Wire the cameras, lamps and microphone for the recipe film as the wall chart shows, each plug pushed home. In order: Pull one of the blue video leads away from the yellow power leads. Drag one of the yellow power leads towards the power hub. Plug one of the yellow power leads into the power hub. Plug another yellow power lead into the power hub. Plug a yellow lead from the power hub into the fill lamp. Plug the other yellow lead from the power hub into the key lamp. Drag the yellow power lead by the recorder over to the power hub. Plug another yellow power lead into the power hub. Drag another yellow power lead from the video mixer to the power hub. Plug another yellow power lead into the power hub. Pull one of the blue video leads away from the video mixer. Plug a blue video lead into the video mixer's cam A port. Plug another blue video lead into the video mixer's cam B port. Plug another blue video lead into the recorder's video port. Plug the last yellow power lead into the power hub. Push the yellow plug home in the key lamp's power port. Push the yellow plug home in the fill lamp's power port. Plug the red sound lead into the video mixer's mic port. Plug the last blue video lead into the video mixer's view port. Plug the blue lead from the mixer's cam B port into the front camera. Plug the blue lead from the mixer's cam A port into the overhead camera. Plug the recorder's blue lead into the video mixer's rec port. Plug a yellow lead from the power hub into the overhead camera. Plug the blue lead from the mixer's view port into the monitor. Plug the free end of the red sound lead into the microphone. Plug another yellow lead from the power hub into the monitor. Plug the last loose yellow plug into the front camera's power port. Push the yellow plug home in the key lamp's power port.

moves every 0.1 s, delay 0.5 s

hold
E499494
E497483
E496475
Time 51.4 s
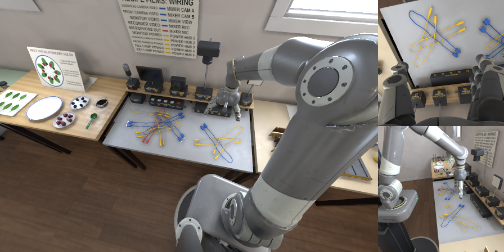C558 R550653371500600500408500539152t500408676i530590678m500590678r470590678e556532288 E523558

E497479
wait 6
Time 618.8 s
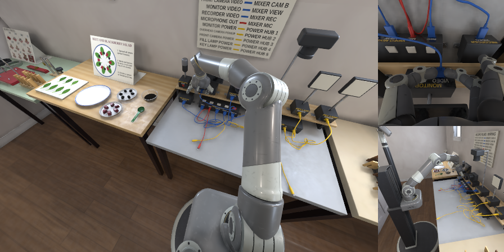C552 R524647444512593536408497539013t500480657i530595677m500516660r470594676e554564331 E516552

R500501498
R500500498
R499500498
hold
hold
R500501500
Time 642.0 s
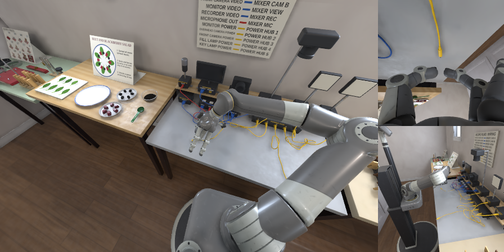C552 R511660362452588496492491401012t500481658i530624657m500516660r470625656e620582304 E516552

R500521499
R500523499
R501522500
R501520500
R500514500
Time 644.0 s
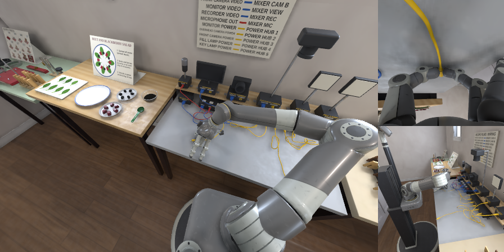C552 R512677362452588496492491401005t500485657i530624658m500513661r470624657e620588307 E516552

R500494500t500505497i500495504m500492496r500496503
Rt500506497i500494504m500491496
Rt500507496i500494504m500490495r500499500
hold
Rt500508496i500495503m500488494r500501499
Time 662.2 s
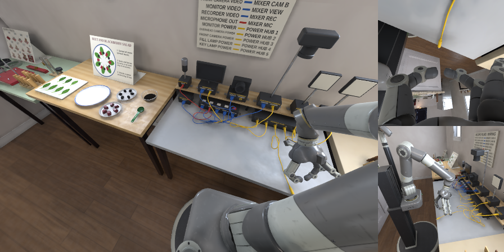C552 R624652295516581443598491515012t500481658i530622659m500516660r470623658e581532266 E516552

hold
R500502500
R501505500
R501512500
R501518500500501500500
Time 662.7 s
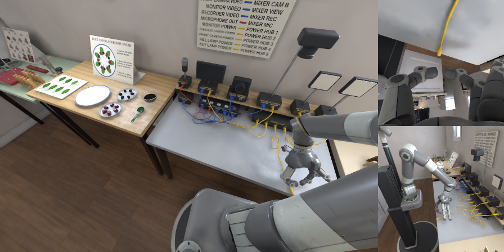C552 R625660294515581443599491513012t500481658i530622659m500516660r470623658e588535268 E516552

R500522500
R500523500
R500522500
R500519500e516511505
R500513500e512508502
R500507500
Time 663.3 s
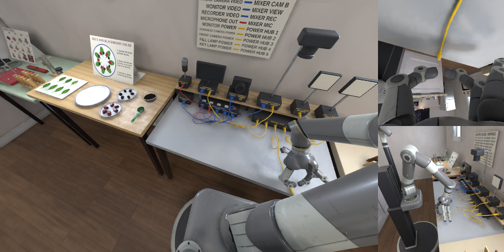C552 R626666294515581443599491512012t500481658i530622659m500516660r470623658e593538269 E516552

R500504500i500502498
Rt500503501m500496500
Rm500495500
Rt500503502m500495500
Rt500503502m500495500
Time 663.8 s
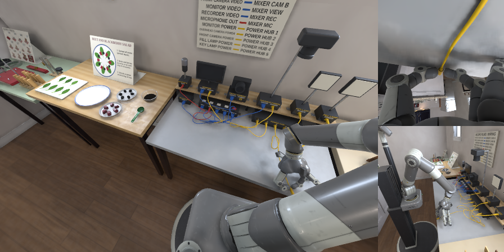C552 R625676293515581443599491512012t500481657i530623659m500516660r470623658e601544273 E516552

Rt500501499i500501499m500494496r500501499
Rt500509495i500498502m500481488r500498502
R501503500t500511493i500495504m500479485r500495504
R501499500t500513493i500493506m500478486r500494505
R501495500t500514492i500492507m500477485r500494505
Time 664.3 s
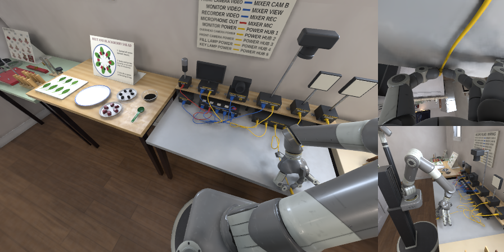C552 R625677294515581443599490512005t500484657i530623658m500513660r470623658e602544273 E516552

R500488500t500515491m500477485r500497502
R500483500t500516490i500493505m500476485r500498501
R500484500i500495504r500497502
R500489500t500513492i500493505m500481488r500492505
R500494500t500511493i500492505m500484490r500492505
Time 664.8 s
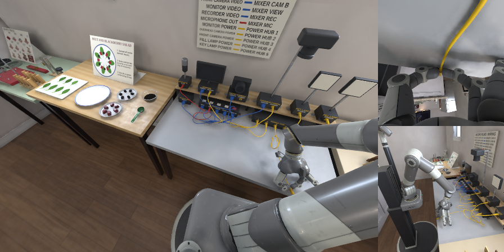C552 R626676294515581443599490512004t500484657i530622659m500512660r470617664e601543272 E516552

Ri500495503r500492505
Ri500496502r500493504
Ri500495503m500484491r500494503
R500499500
R500494500i500494503r500496502
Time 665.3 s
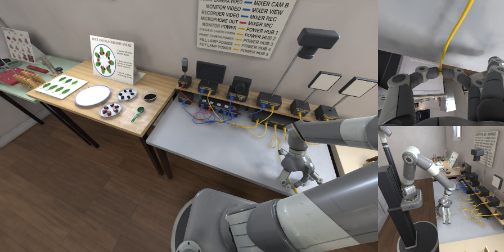C552 R626669294515581443599491512004t500484658i530613667m500511660r470611668e595540270 E516552

R500485500i500497501r500496502
R500468500
R500452500501500500500i500497501r500497501e462480485
R499444502504498501500t500513491i500496502m500481488
R498443504507496503500t500515490i500495502m500478485r500498500
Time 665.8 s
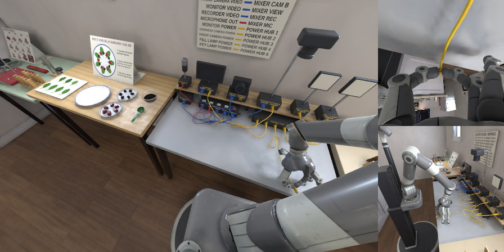C552 R626669294515581443599491512004t500484658i530603673m500511661r470600674e595539270 E516552

R495450510511493504500t500517488m500475482
R493460516514489505500t500520486m500471478
R491474524516483507500t500522484m500468475
R488488533517476510500
R484497543516470512500
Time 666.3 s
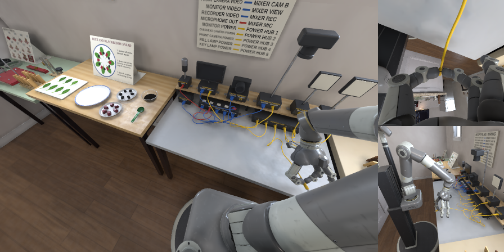C552 R626649294515583446599491514004t500484658i530598675m500511661r470595676e577530264 E516552

R482499550515465512500
R481500555511462511500
R479500558507461510500
R478501560504460507500
R477501561502459503500
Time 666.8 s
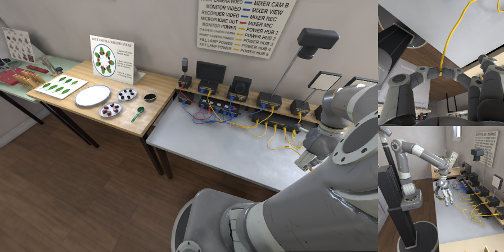C552 R621630306515596475592496539004t500485658i530594676m500512661r470594676e545525261 E516552

R477501560501460501500e544508515
R477501561501460500500e546511519
R478500560504460497500e536512521
R476500560507461493500e524510521
R475499558510462491500
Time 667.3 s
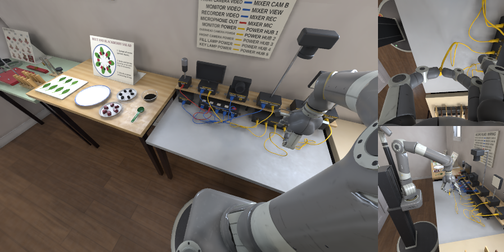C552 R609630337505600498543500590004t500485658i530594676m500512661r470594676e554526262 E516552

R477499557514462490500
R479499554517464490500
R480500550518466492500
R484510543519471495500
R488523535520476497500e525511502
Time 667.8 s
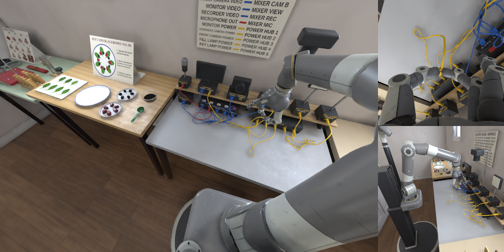C552 R597630370508599506467496594004t500485658i530594676m500512661r470594676e575531273 E516552

R491533525518482497500e523512504
R493539516515488498500e514510509
R494534509510492499500e506506511
R497524503506496500500
R499514500t500522483m500468476
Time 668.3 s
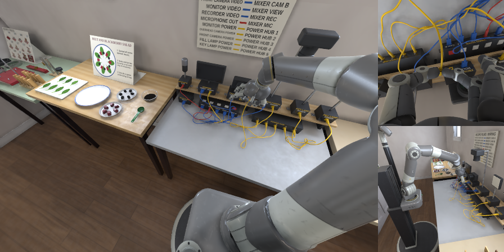C552 R586631400508591540416485551004t500485658i530594676m500512661r470594676e582535278 E516552

hold
Rt500521483m500469477r500500501
Rt500518486i500497501m500473482r500497502
Rt500515488i500493503m500478486r500493503
R501499502500500499500t500512491m500483490r500494502
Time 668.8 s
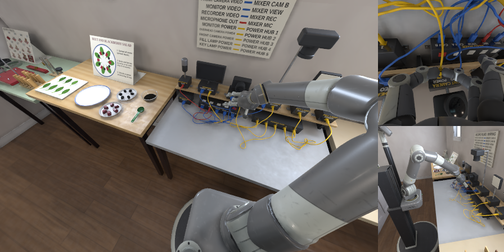C552 R582647409501580561406480528004t500485658i530594676m500512661r470594676e589540283 E516552

R502498504499500497500t500511492i500498501m500485491r500498501
R503497507497500495500i500502499r500502499
R503496510496500494500i500504498r500504499
R503497510497500494500
R504498509498500495500i500503499m500484490r500503499
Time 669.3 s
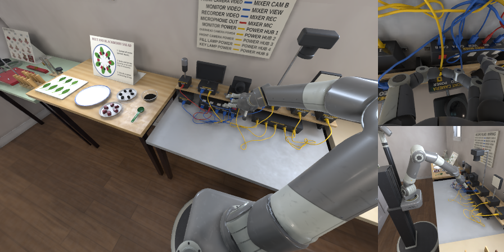C552 R582648409500579561406479528004t500485658i530592677m500512661r470592677e588540284 E516552

R503498508m500484491
R502500506r500501499
R501501504i500501500
R500501503
R501500503
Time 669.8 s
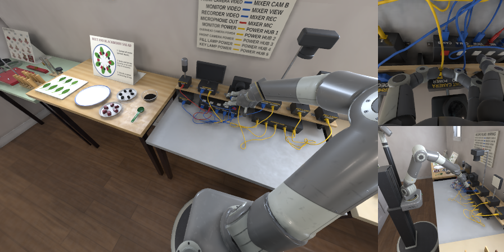C552 R584647413507582557405489528004t500485658i530592677m500512661r470593677e585540288 E516552

R502500504t500511492m500483489
R503500505t500513491m500479486
R504500507t500515490m500475483
R505499508t500516489m500472480
R506500508t500517490m500468475
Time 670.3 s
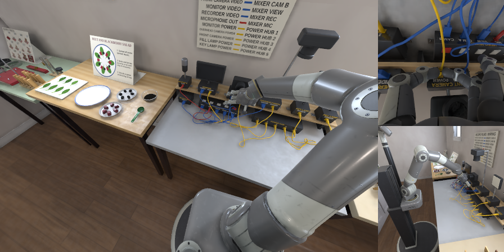C552 R585647416509582557404491528004t500485657i530595677m500512662r470594676e586541291 E516552

R506500508t500519488m500465472
Rt500518489
R506500508
hold
hold
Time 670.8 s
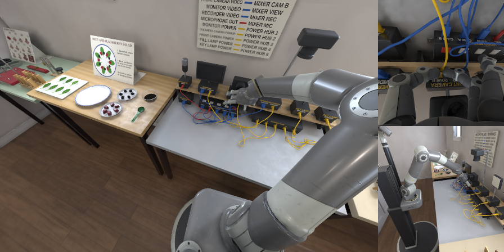C552 R585647417509582557404491528004t500486656i530595677m500513662r470594676e586542293 E516552

R506501507
R505501505
R503500501
R501500496
R499501491
R496502487500500501500t500517489i500498500m500469476r500499501
R495501486501500503500t500515491i500495502m500474481r500495502
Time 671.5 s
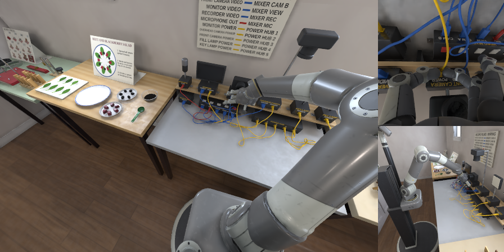C552 R585647417509582557404491528004t500486656i530595677m500514662r470594676e586542293 E516552

R495503487502500505500t500512493i500494502m500478485r500493503
R497504491503500506500t500509495i500496501m500482489r500496501
R498504495503500506500i500501500r500501500
R499503497502500504500i500503499r500504498
R500501499501500503500
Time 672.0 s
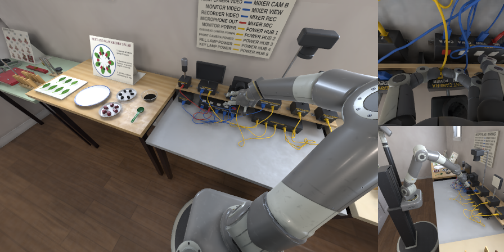C552 R584647413509582557405490528004t500486657i530594677m500513662r470594676e584540289 E516552

Rt500510494i500503499m500483489r500503499
hold
hold
R500500500500499499500
R501499501500499498500
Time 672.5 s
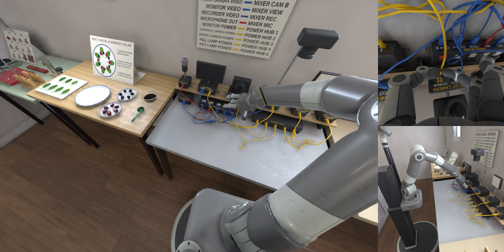C552 R582649409501579561406480528004t500485658i530591678m500512662r470591678e586539285 E516552

R501497503500499496500
R501496506499498495500
R502495508499498494500
R504496509499498494500
R503497509500498495500
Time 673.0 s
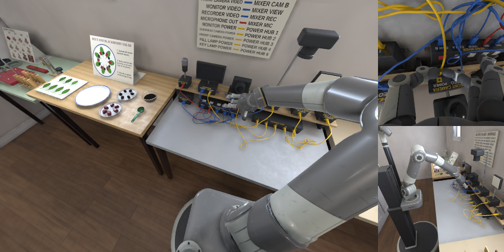C552 R582649409500579561406479527004t500485658i530594677m500512662r470594677e588540284 E516552

R504498508
R503499506500500499500
R501500504
hold
R501500500t500510493m500484490r500501499
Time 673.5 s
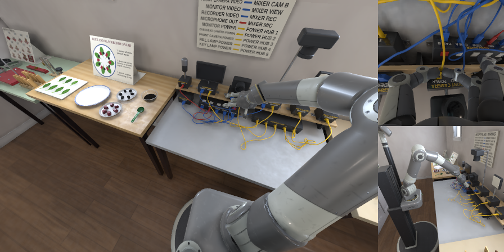C552 R583647412506580560404489524004t500485658i530594677m500512662r470594677e585539287 E516552

hold
hold
hold
R500499500
hold
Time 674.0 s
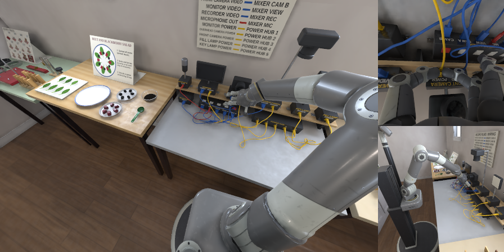C552 R584647415507580560403491523004t500485658i530594677m500512662r470594677e585540289 E516552

R500499501
R500500502
R500501502
R501501502
R501500502
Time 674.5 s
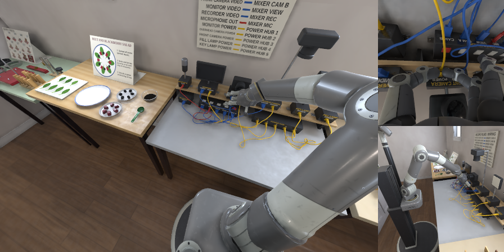C552 R585647415507579560403491523004t500485657i530594677m500512662r470595676e585540289 E516552

R501500502
R501500503
R501500504t500513491m500481488
R502500504t500515490m500478486
R502499504t500516488m500474483
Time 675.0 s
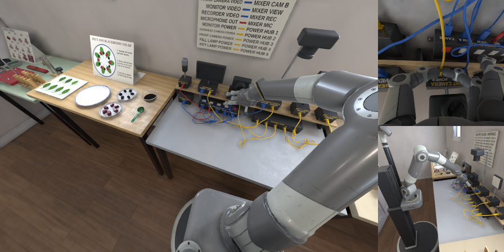C552 R585647416507580560403491523004t500485657i530594677m500512662r470595676e585541290 E516552

R503499505t500518487m500471480
R503500506t500520485m500469477
Rt500520485m500467476
R503500505m500467475
hold
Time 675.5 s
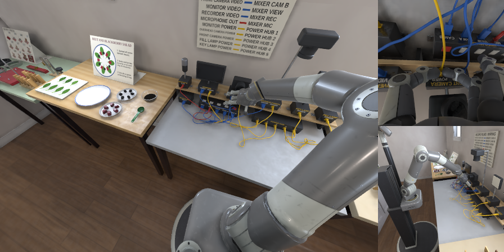C552 R585647417507580560403491523004t500486657i530594677m500513662r470595676e586541291 E516552

hold
R502501502
R502501500t500515490m500473483
Rt500505497m500490495
Rt500499500m500501500
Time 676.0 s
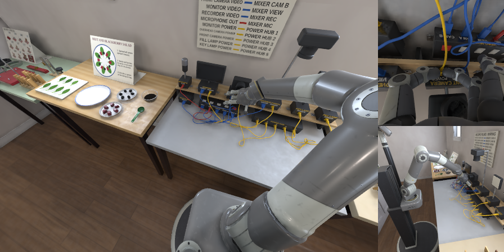C552 R585647418507580560403491523004t500486656i530594677m500513662r470595676e586542291 E516552

Rt500498500m500502500
R501500501t500496500m500504500
Rt500496500m500505500
Rt500497500i500506497r500505497
Rt500498501i500517491m500502499r500517491
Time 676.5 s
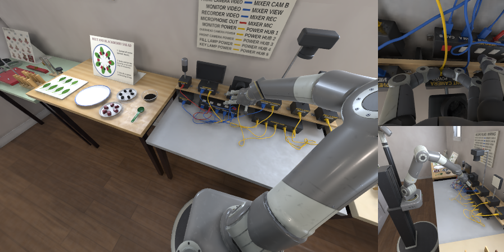C552 R585647417507579560403491523004t500486657i530594677m500513662r470595676e586541291 E516552

Ri500517491m500500498r500520488
R498502498i500516490m500499498r500517489
R496505497i500514490m500499499r500513491
R496505496i500512491
R496504497i500510492r500506496
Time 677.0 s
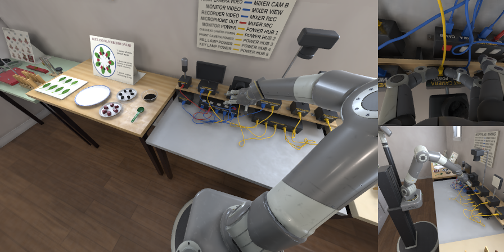C552 R585647417507579560403491523012t500482656i530596676m500518662r470597675e586541291 E516552

R498502498r500505496
R499501499
hold
hold
R500502500
